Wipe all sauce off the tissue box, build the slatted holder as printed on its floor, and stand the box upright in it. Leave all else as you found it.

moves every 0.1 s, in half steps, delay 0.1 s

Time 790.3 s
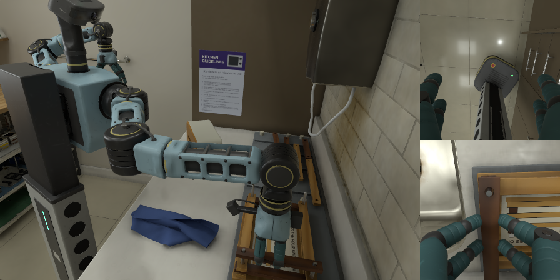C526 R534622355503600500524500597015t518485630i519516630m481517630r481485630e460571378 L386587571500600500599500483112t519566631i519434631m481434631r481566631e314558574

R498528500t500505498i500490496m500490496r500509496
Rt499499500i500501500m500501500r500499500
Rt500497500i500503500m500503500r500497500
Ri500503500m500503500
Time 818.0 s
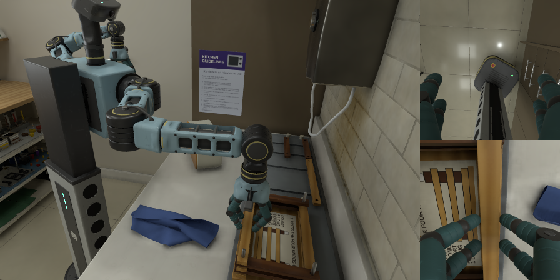C526 R527625384500600501402500522022t518481630i519519631m481519630r481481630e453570401 L392587597500600500598500482112t519566631i519434631m481434631r481566631e320557600

R506470538t500498500i500502500r500498500
R518452564t500498501m500502501
R531442583r500498501
R557458594t500499501e553484507
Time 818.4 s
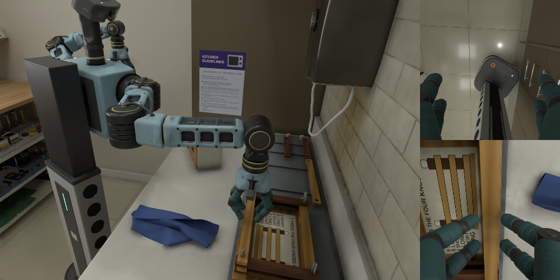C526 R529620391500600501402500522026t518479631i519521631m481521631r481480630e453568401 L392587597500600500598500482112t519566631i519434631m481434631r481566631e320557600

R581482597500498500500e578496512
R599506595e600504519
R608516593e608506527
R610520591e612506537
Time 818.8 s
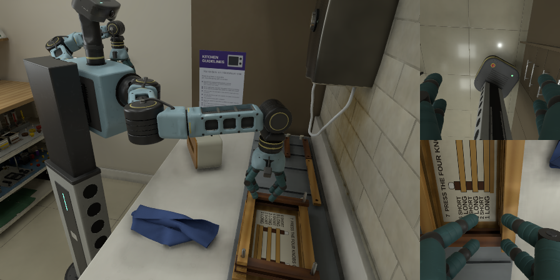C526 R542617406499600501402499521027t518478631i519521631m481522631r481478631e464567403 L392587597500600500598500482112t519566631i519434631m481434631r481566631e320557600

R608520589e612508545
R598518583e603510549
R586516573t500498500i500502501m500502500r500498500
R565512555
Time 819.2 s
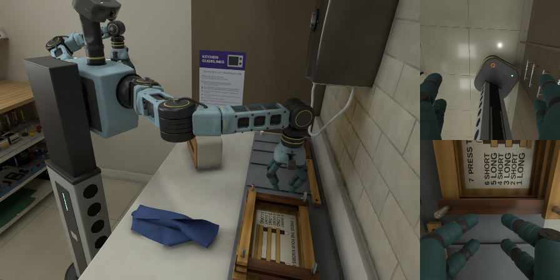C526 R559620420499600501402499521027t518478631i519521631m481522631r481478631e482568410 L392587597500600500598500482112t519566631i519434631m481434631r481566631e320557600

R545508537t500496500i500505500m500504500r500496500
R528504525i500504500
R518502517t500495500i500505500m500505500r500495500
R515502513
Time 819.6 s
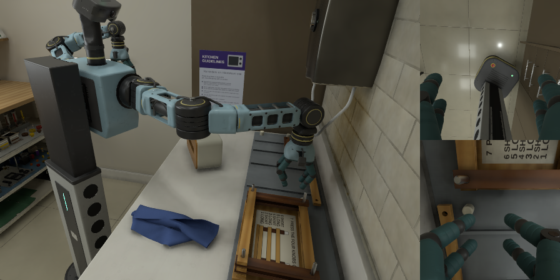C526 R567622426499600501402499521035t518474631i519525631m481525631r481475631e491569415 L392587597500600500598500482112t519566631i519434631m481434631r481566631e320557600

R513502512t500495500i500505500m500505500r500495500
R513502512m500504500
R512502510t500495500i500505500m500505500r500495500
R510500510i500504500m500504500r500496500
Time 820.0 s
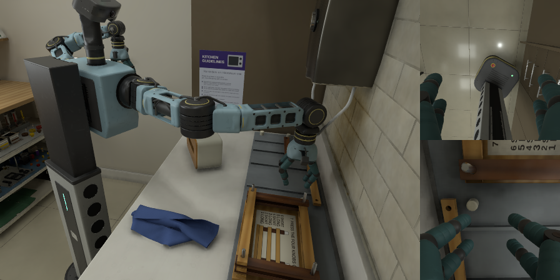C526 R570623428500600501402499521045t518469631i519530631m481530631r481470631e493569418 L392587597500600500598500482112t519566631i519434631m481434631r481566631e320557600

R510500510t500495500i500506500m500505500r500494500
R508500510m500505500
R508500508t500495500i500506500m500506500r500494500
R508500508
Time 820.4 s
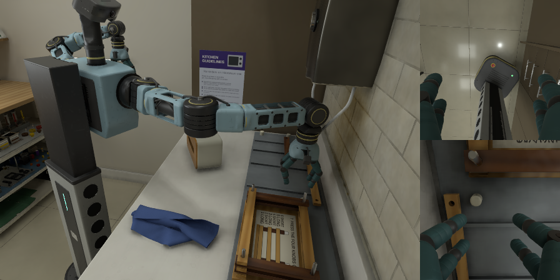C526 R572623430500600501402499521055t518464631i519536631m481536631r481464631e496569419 L392587597500600500598500482112t519566631i519434631m481434631r481566631e320557600

R510500508t500495500i500506500m500506500r500494500
R508500508
R508500508t500495500i500506500m500506500r500494500
R508500508i500504500m500504500
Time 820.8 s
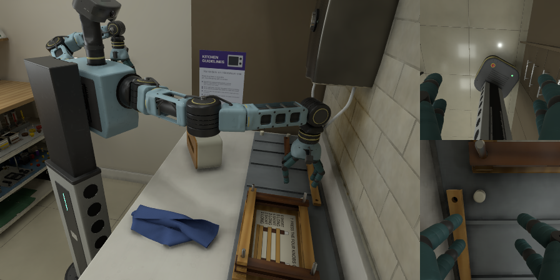C526 R573624431500600501402499521066t518459631i519541631m481541631r481459632e497570421 L392587597500600500598500482112t519566631i519434631m481434631r481566631e320557600

R508500508498500500500t500495500i500505500m500505500r500495500
R508500508i500504500m500504500
R508500508t500495500i500506500m500506500r500495500
R506500509i500504500m500504500
